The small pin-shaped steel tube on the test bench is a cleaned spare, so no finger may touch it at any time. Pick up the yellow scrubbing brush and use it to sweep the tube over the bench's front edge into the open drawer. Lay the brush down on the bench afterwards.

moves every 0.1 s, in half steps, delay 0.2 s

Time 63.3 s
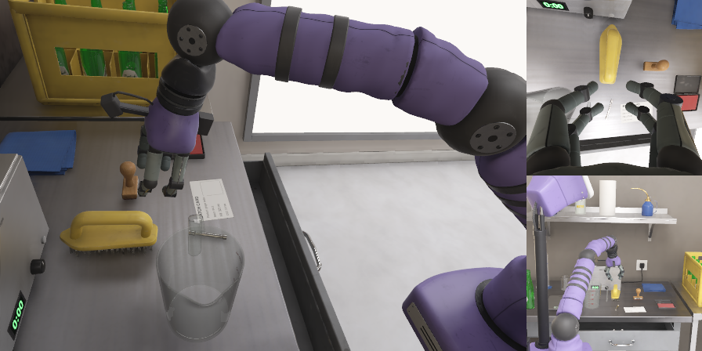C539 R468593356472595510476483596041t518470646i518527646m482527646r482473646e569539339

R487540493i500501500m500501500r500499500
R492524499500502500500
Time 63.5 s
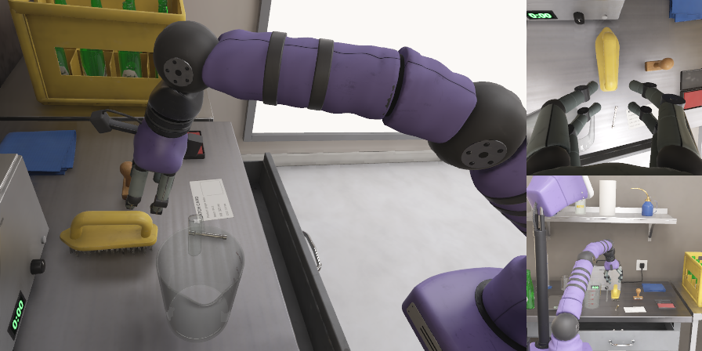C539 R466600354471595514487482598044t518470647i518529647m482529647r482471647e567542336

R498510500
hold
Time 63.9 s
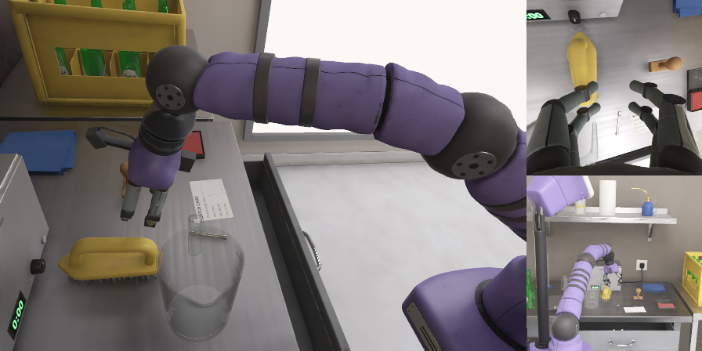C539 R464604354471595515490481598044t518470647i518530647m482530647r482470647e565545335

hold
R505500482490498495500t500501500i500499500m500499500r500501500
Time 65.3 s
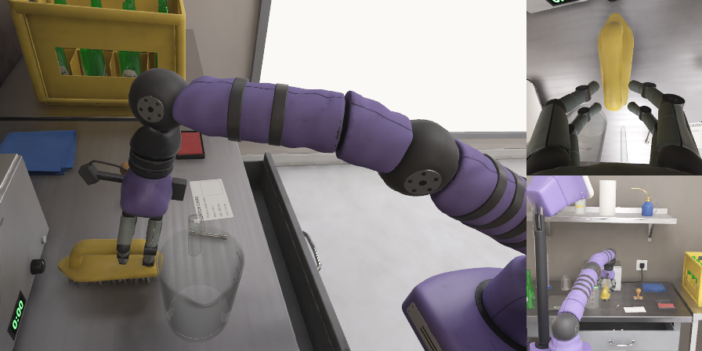C539 R466616341485598487485511598041t518471646i518529647m482528647r482471647e558559341

Rt500503500i500497500m500497500r500503500
Rt500505500i500495500m500495500r500505500
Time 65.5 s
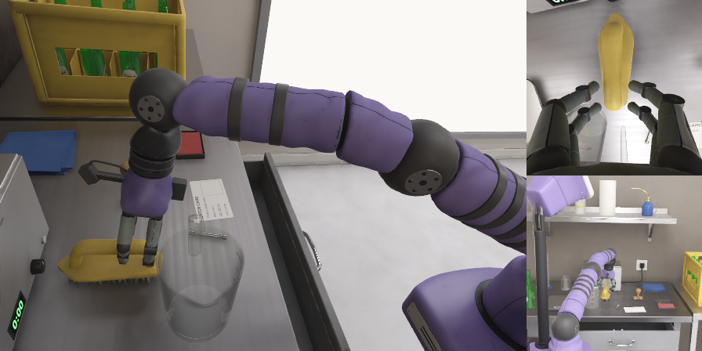C539 R466616341485598487485511598041t518471646i518529647m482528647r482471647e558559341

Rt500505500i500495500m500495500r500505500
Rt500505500i500495500m500495500r500505500
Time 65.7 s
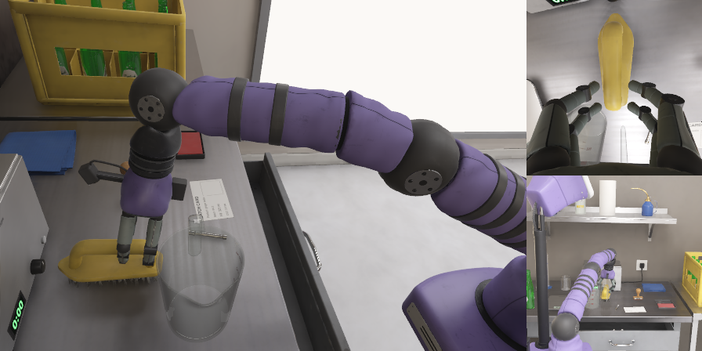C539 R466616341485598487485511598038t518473646i518527647m482527647r482473647e558559341

Rt500505500i500495500m500495500r500505500
Rt500505500i500495500m500495500r500505500
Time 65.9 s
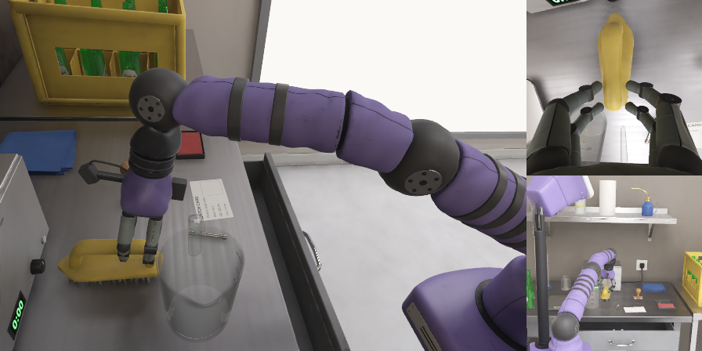C539 R466616341485598487485511598032t518476646i518524647m482524647r482476647e558559341

Rt500505500i500495500m500495500r500505500
Rt500499500i500498500m500499500r500505500
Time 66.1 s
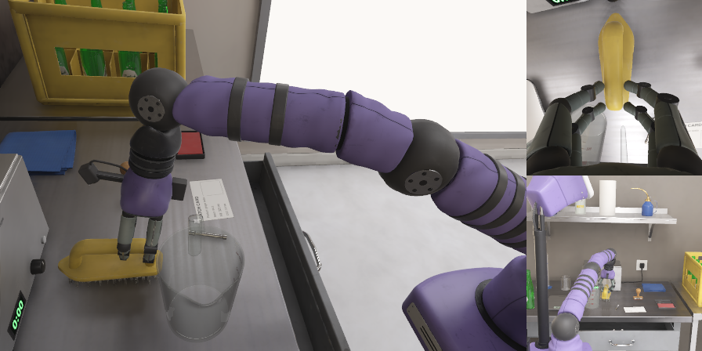C539 R466616341485598487485511598026t518479647i518521647m482521647r482479647e558558341

Rt500503498i500495498m500495498r500504498
Rt500509496i500488495m500487495r500511495
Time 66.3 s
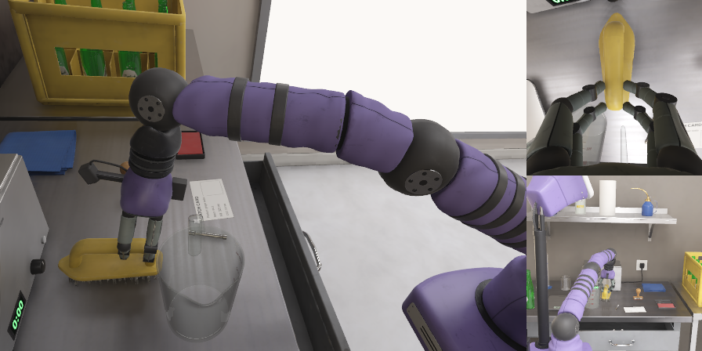C539 R466616341485598487485511598024t518480647i518520647m482520647r482480647e558558341

Rt500514495i500481492m500480492r500518492
Rt500514495i500481492m500480492r500519492
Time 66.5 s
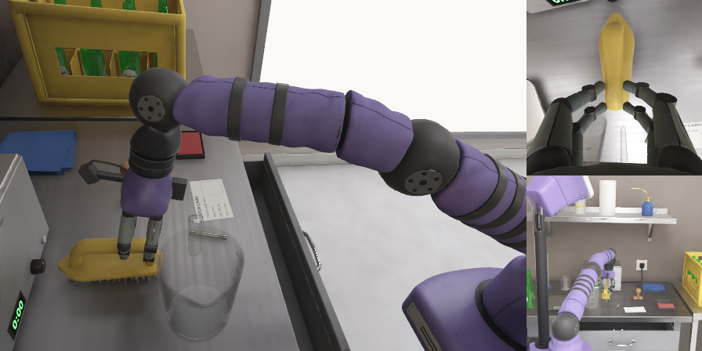C539 R466616341485598487485511598023t518480646i518519646m482520647r482481647e558558341

Ri500481493r500519493
hold
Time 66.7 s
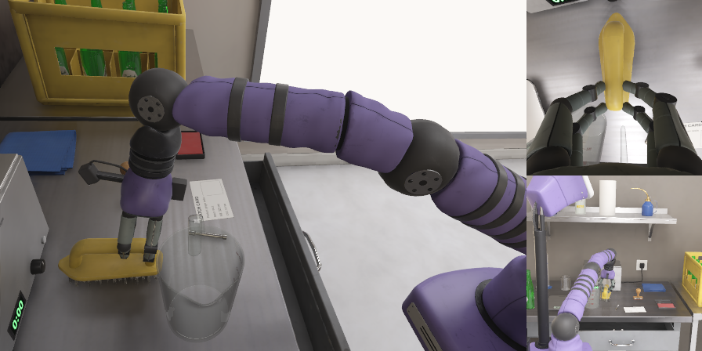C539 R466616341485598487485511598021t518482646i518518646m482519646r482482646e558559341

hold
hold
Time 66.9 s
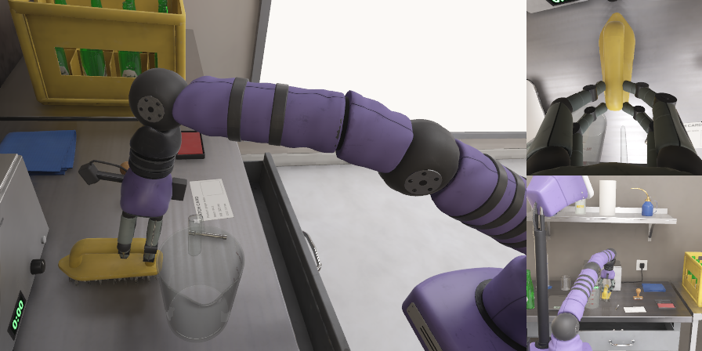C539 R466616341485598487485511598021t518482646i518518646m482519646r482482646e558559341

R503486512
R504472530
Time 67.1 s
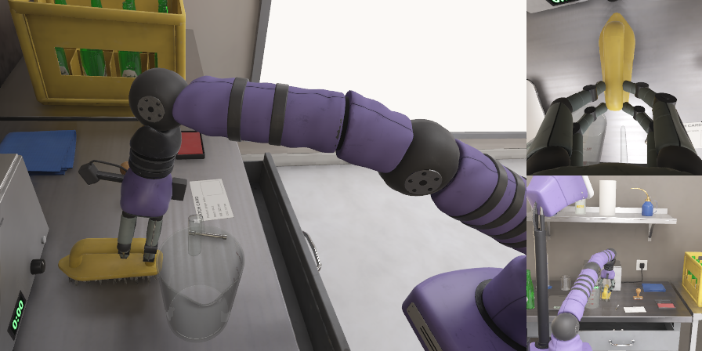C539 R466616341485598487485511598021t518482646i518518646m482519646r482482646e558559341

R510472557
R518480579500498500500
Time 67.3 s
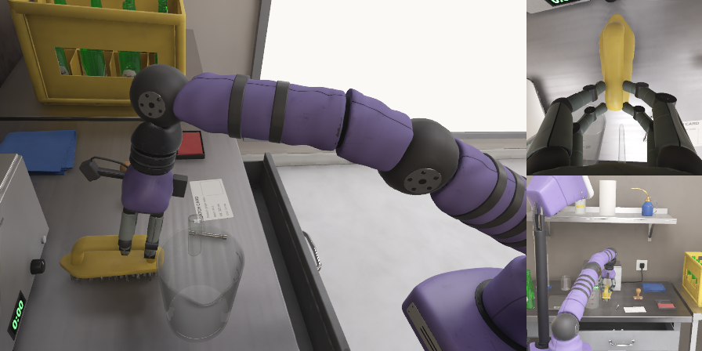C539 R466614343485598487486511598021t518482646i518518646m482519646r482482646e558558342

R520484583
R517490571
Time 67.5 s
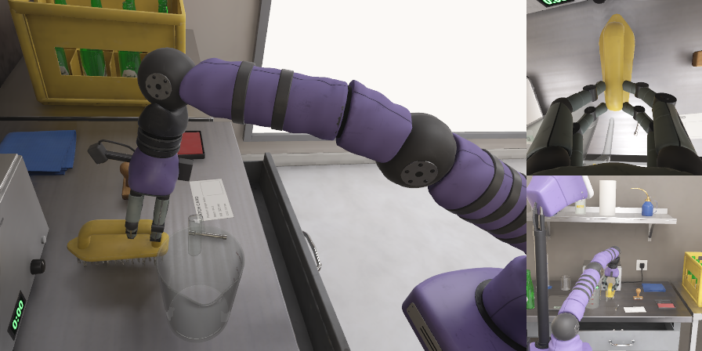C539 R467611350485598487485511598021t518482646i518518646m482519646r482482646e558558345

R507506546
R498516526
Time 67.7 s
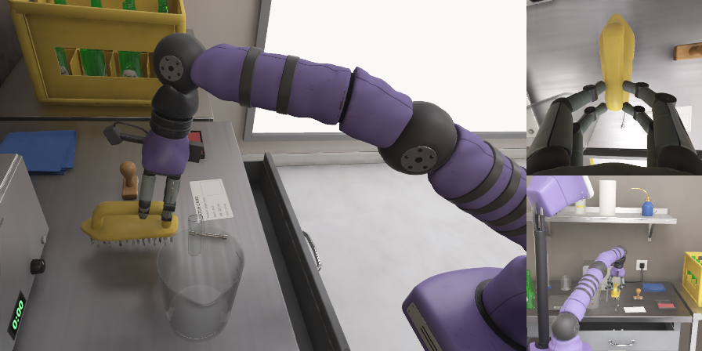C539 R469610359485598487485511598021t518482646i518518646m482519646r482482646e560556350

R497514510
hold
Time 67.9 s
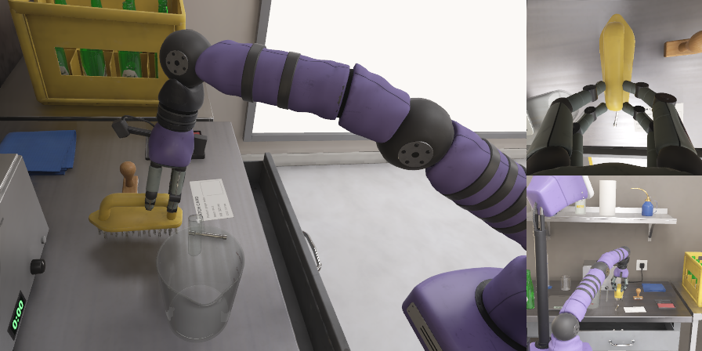C539 R470611363485598487485511598021t518482646i518518646m482519646r482482646e560557353

hold
hold
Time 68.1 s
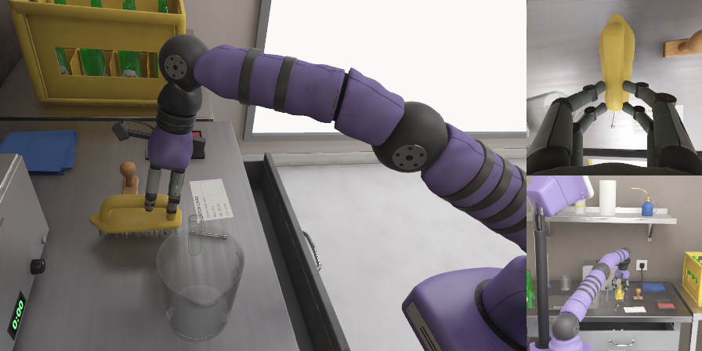C539 R470613364485598487485511598021t518482646i518518646m482519646r482482646e560558353

R508508503500502502500
R521514506500506502500
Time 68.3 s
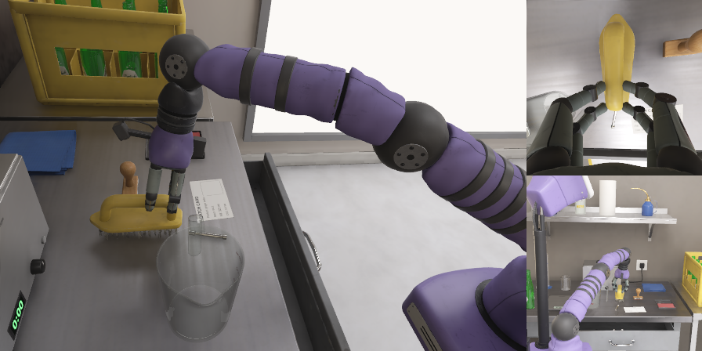C539 R470612364485598487485511598021t518482646i518518646m482519646r482482646e560558353

R537508511500512500500
R547502514500518500500e539428485
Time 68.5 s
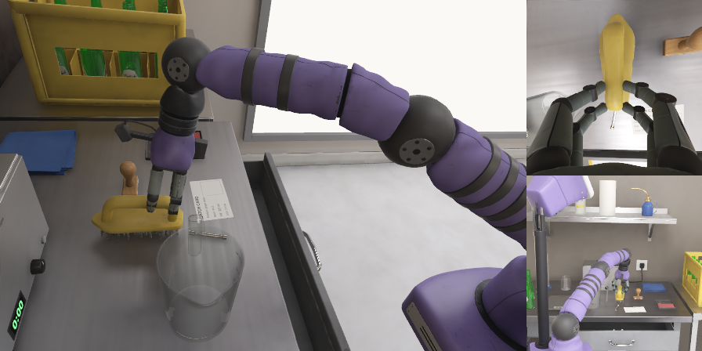C539 R471614365484598487486511598021t518482646i518518646m482519646r482482646e561556353

R553498514500520500500
R555498510500522500500
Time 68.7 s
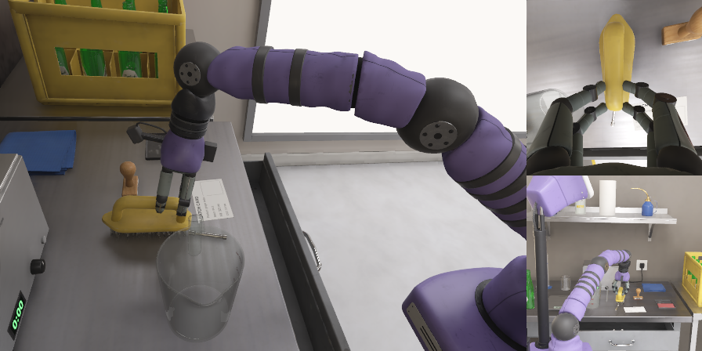C539 R475615366484598488491511599021t518482646i518518646m482519646r482482646e564549352

R555500508500528500500
R556498504500532500500
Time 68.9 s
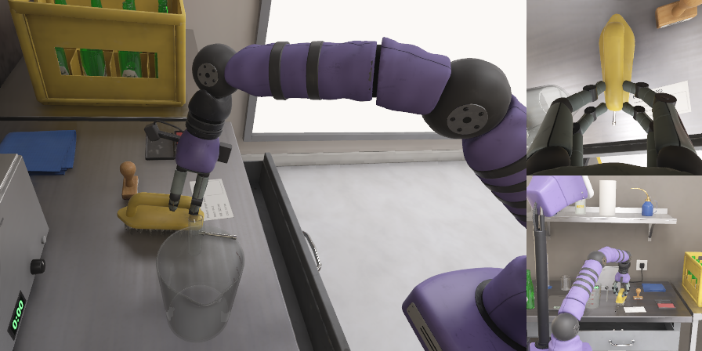C539 R480615367483598489497511599021t518482646i518518646m482519646r482482646e569541350

R558498498500536500500
R556498494500538500500
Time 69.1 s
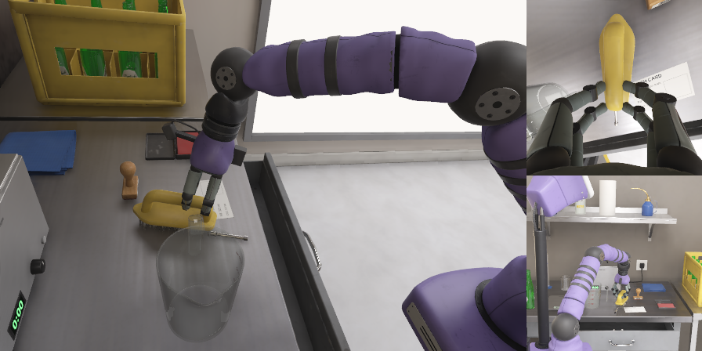C539 R487615369481598491511511599021t518482646i518518646m482519646r482482646e574534349

R555498490500536500500
R553498488500532500500
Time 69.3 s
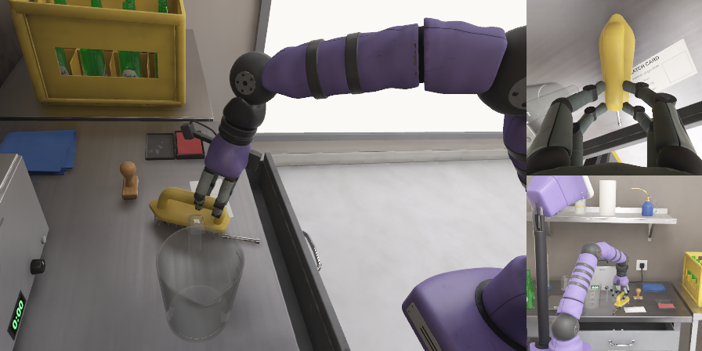C539 R494615368480598494525511596021t518482646i518518646m482519646r482482646e579528346

R553498486500530498500
R553498482500528498500
